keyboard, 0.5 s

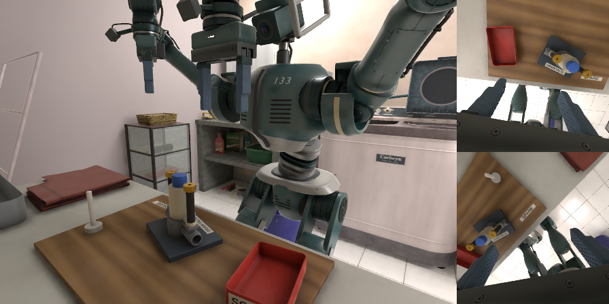R -210 -15 684, 0 100 -1, -28 1 96, 110. L -10 17 444, 0 100 0, -72 0 70, 79. Base. Camera 1125, 0 23 97, 100 0 0

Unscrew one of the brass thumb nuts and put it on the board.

R> d1 r1 e55 L> a57 f94 w16 x47
